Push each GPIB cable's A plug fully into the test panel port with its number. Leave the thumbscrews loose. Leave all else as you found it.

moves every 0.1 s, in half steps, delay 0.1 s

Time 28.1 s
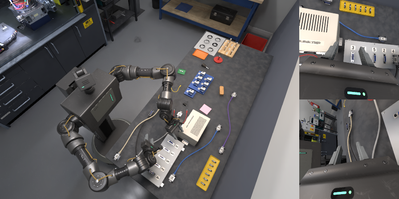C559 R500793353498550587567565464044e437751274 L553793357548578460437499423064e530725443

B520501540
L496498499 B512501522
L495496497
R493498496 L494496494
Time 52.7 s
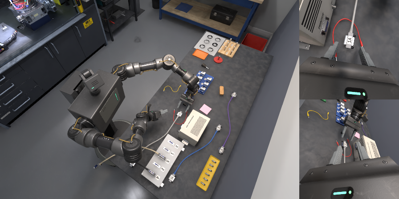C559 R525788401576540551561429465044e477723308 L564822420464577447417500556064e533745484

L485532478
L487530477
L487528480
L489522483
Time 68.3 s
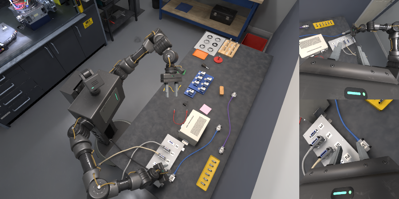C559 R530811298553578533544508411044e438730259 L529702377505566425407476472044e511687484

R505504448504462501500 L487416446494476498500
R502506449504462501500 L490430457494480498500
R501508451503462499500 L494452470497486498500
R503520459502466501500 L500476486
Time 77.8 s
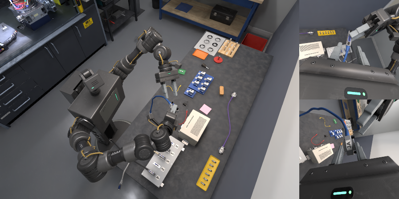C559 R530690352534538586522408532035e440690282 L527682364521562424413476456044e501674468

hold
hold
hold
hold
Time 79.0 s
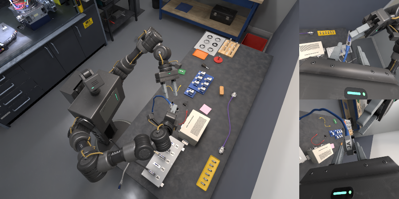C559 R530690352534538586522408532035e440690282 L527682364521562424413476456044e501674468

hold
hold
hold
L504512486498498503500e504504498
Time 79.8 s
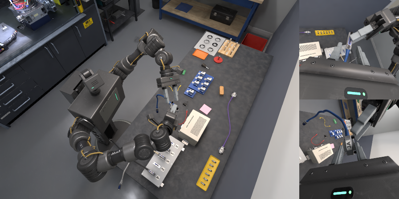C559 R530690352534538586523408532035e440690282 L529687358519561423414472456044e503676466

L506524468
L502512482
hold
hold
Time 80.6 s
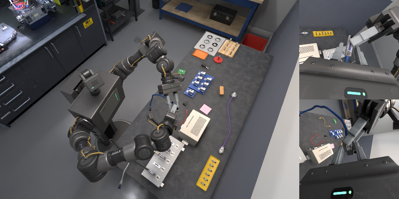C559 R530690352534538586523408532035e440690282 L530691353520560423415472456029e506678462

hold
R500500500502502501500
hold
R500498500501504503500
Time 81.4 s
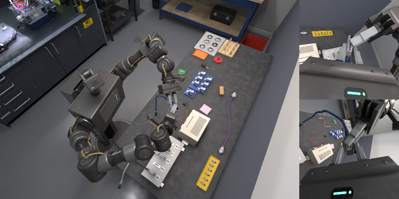C559 R530690352533538586522408532035e440690282 L530691353518560422414471457019e507678462

hold
hold
hold
hold
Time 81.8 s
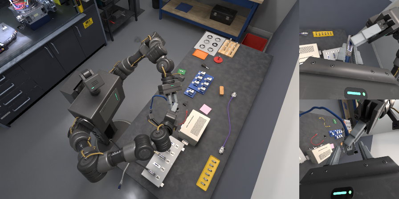C559 R530690352534538586522408532060e440690282 L530692353520560422415472456018e507678462

hold
R504498493 L494502506
R514494475 L482508520503498502500
R519498460501502503500 L467516529507494504500
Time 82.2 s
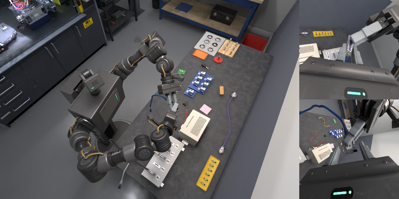C559 R531690351534538586523408531060e440690282 L529692353520560423415472456018e507678462

R512512456506512509500 L452532519512488510500
R499526458512524515500 L440546501519480515500
R485536464514530519500 L434558488525476516500
R478538469513530520500e449508457 L439570487525476514500
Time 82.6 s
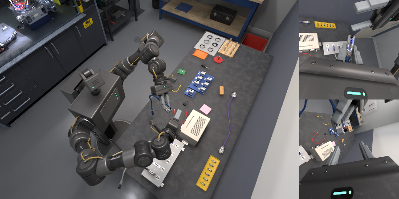C559 R533693343541536584533408524060e439692279 L519699356523568431422470445018e504676463

R477540473513530520500e449506462 L461588491521478511500
R481540478513530520500 L487602498517482507500
R484544480513530520500 L512608500512488500500
R484544477513530520500 L524608496508492496500
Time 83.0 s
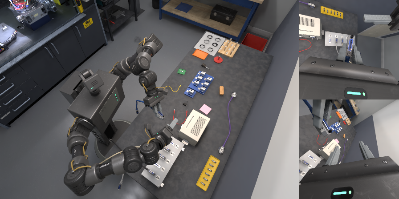C559 R528701337553535577549413506060e428695270 L513718354528578444433475430018e503675453

R480544475513530520500 L528606494507494493500e530532476
R478542476513530520500 L528604494507494493500e526532474
R476542475513530520500 L527602496506494494500
R478542476513530520500 L527604499506494494500
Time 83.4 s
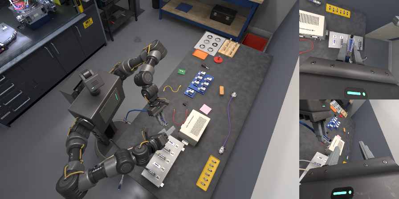C559 R524711332564536568560421485060e420698264 L519740353535579449435481426018e509682448

R479544477512530522500 L530604498505494492500
R480546475512530522500 L531604496505494492500
R479544474513530520500 L528604497507494493500
R478544476513530520500 L527602496506494494500e523550458
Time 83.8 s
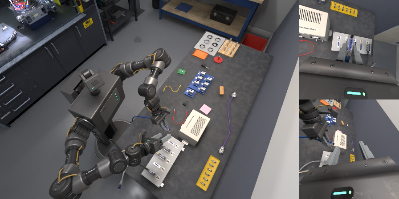C559 R520720327572540557566434464060e413700261 L525762352541578454438487423018e516692440

R478544476513530520500 L527602496504494493500e520552458
R478546476513530520500 L528604497505494492500e520558455
R478544476513530520500 L530604498505494492500e520564455
R478544476513530520500 L528602497506494494500e517566459
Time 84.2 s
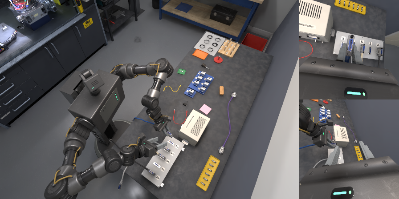C559 R515729322577546545564448444060e408701259 L531784351548578459441494420018e520703431

R476544475513530520500 L527602496506494494500e514568461
R476546475513530520500 L524596496504496493500
R476544475513530520500 L516586498503496495500
R475544476512530522500e492488504 L507572500
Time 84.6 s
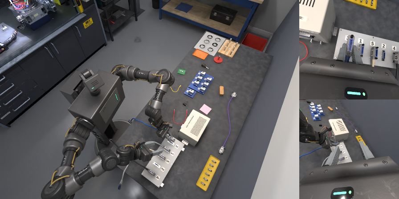C559 R510739316578553533557463426060e405702258 L536805350553577463443499418018e523718423

R475546476512530522500e494486506 L503558502
R477544477513530520500e497488505 L502542501
R474544478513530520500 L499522502
R473544475513530520500
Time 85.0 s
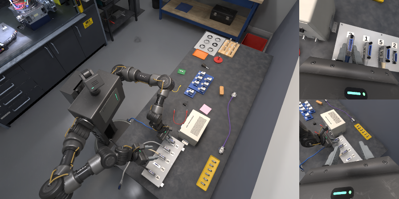C559 R505748311575562522543478413060e404700258 L537816351553577464444500417018e525728420

R473548475513530520500
R475546476513530520500 L500498500
R474544478512528522500
R475540479511526519500
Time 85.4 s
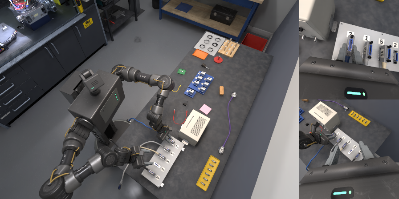C559 R500758306569571513526492404060e404699259 L537816350553577464444500417018e525728420

R481532485507522514500
R486522488505514510500
R493510496
R498502499502502501500
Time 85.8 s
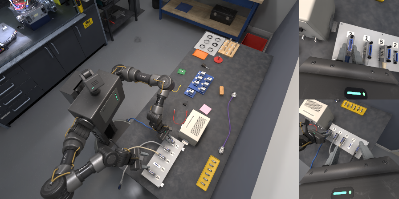C559 R496764303563577508513500401060e405699259 L537816351553577464444500417018e525728420

hold
R499500502
hold
R500500500
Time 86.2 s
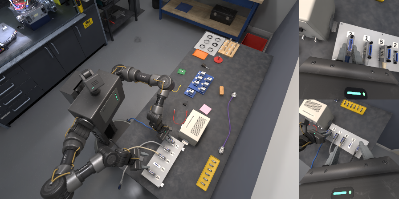C559 R496764303564577508513500401060e405699259 L537816351553577464444500417018e525728420

hold
hold
L500504500
L501508498
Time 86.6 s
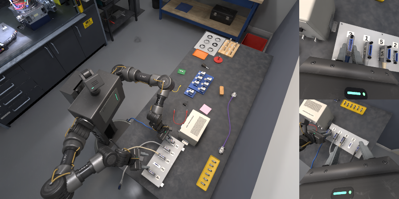C559 R496764303564577508513500401060e405699259 L537816350553577464444500417018e525728420

L501510498
L500508500
L500508500
L500508500
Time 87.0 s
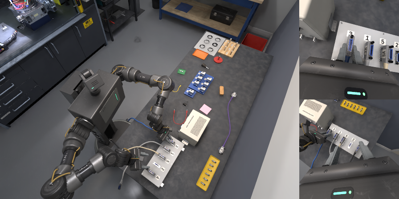C559 R496764303564577508513500401060e405699259 L537818350553577464444500417018e525730420

L500510500502500501500
L500512500
L500516500
L500520500502500504500
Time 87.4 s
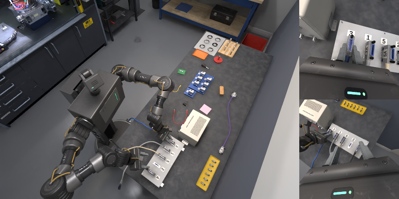C559 R496764303564577508513500401060e405699259 L537819350554577465444501417018e525731419

L501522498503500507500
L501524498
L501522498503500507500
L501522498
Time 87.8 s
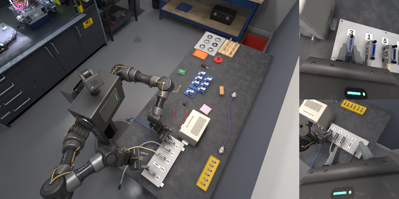C559 R496763304564577508513500401060e405699259 L537820350553577465444500417018e525732419

hold
L500522500500500500500
hold
hold
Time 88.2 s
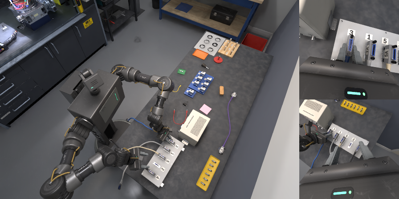C559 R496764303564577508513500401060e405699259 L537820350553577465444500417018e526732419

hold
L500514500
L500508500500502500500
L500502500
L500498500
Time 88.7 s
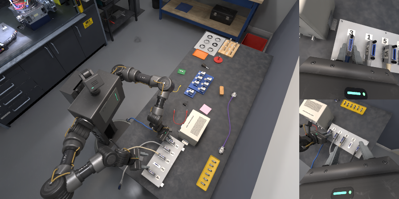C559 R496764303564577508513500401060e405699259 L537820350553577465444500417018e526732419

L500496500
hold
hold
L500496500500500500526
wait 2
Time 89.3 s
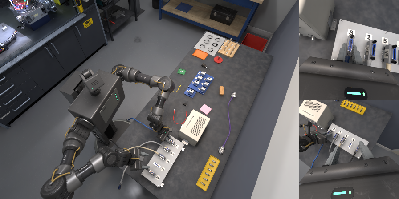C559 R496764303564577508513500401060e405699259 L537820350553577464444500417018e526732420

hold
hold
hold
hold
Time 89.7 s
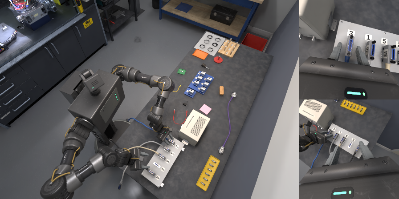C559 R496764303564577508513500401060e405699259 L537820350553577464444500417044e526731420

hold
R497484508498494499484e491490503 L493478503
R493464517498486496500e481488504 L487452508
R490444527499476494500e470490502 L484426521498506499500
R488430533498470492500 L484416535500512500520
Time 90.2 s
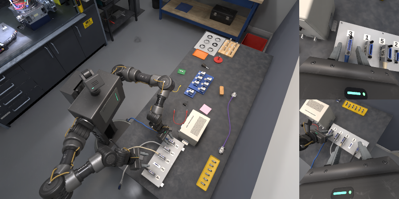C559 R496761305564576510517499401046e403698260 L536815351553577464444500417044e525728420

R488422537498468492500 L493422551500524500500e512438587
R489420538498468492500 L503436562500534500500
R491422539498466492500 L507446569500538500500
R491428535498468492500 L506448571500538500500
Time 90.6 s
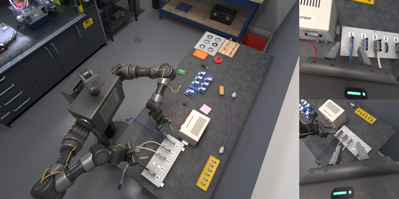C559 R493745311564573524538496408044e397696260 L534800360547577456432500427061e528716437

R490444527498476492500 L506448568500540500500
R491460518499484494500 L504446567500540500500
R496478509499490497500 L504446567499538502500
L504448570499538502500
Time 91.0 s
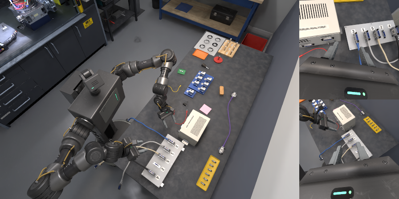C559 R491733317563570534554492416044e394695260 L536789374534577445414501448064e530714468

L506448571499540502500e468504622
L504448570500540500500
L503446569500538500500
L502446570500538500500
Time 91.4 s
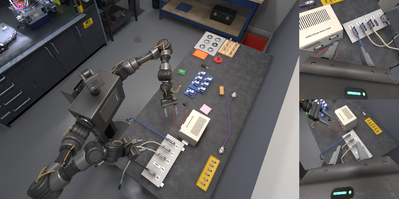C559 R491732318563570535555492417044e394695260 L537778389517576438403500474064e524715493

L504448570502538501500
L505452565502536501500
R500500500 L504462553501528503500
L502472537499520502500
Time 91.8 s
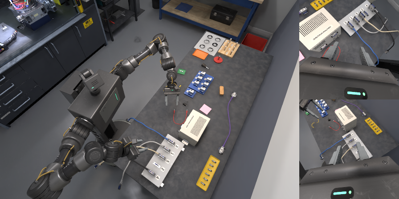C559 R491732318563570535555492417044e394695260 L537767403500576436400501501064e517716508

L500486519
hold
L500502500502500501500
hold
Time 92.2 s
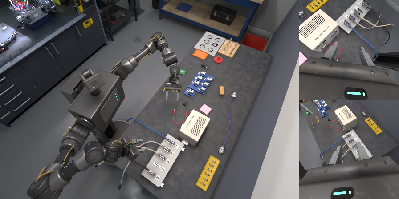C559 R491732318563570535555492417044e394695260 L537763408494576435400500510064e515716511

hold
L500500500 B500500500
B499500504
B498500511
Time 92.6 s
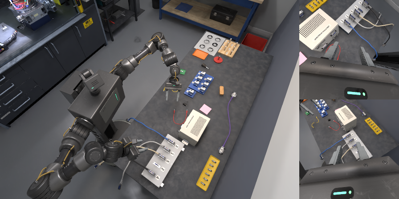C559 R491732318563570535555492417044e394695260 L537764408494576436400500510064e515716511

B496500520
B495500529
R499498504 L499500504 B493500538
B492500545
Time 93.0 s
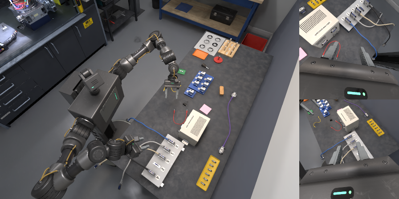C559 R494732322561570538559492420044e400695261 L536764415497576436400500505064e508716517

R501500503 B490499552
B488499559
B487499566
R499498502 L496498502 B486499572
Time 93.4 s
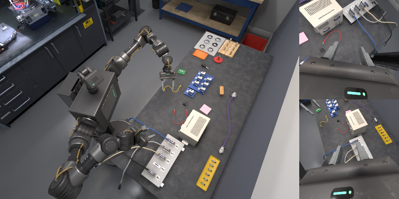C559 R501732338555570546570493429044e416695264 L530764436506576436400500491064e488716532

B485499577
L499500502 B484499581
B484499585
B483498589
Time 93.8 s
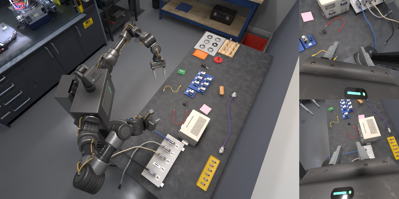C559 R507732362544570557583492445044e440695272 L515764464519576438404500471064e455716550

R499500502 B483498591
Re494496501 B482498592
B482498590
B482498590
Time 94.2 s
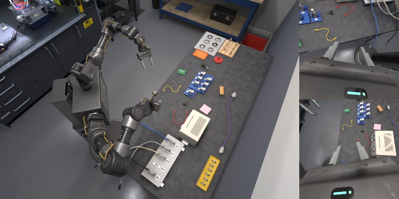C559 R508732393529570566594492467044e465694288 L491764493534576445415500448064e411716561

L498498499 B483498589
B483498586
R501500498 B483498583
B484498578
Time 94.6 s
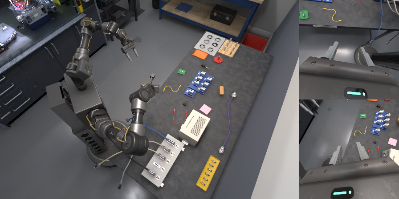C559 R502732422512570571599492491044e485694310 L460764514546576455430500428064e365717561

B486499572
B487499567
L504500498 B488499562
B489499556
